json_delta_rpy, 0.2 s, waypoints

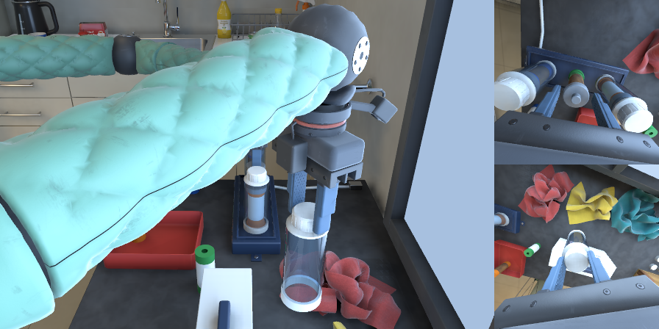R 863 -249 1104, -1 0 -100, 44 -90 0, 41. L 848 193 932, 0 0 -100, -9 -100 0, 60. Camera 743 -679 1416, 8 87 -48, 100 -9 0

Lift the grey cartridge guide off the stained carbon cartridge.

{"right": {"position": {"x": 0.1, "y": 0.1, "z": 0.5}, "grip": 0.28}, "left": {"position": {"x": 0.1, "y": 0.3, "z": 0.0}, "grip": 0.18}}
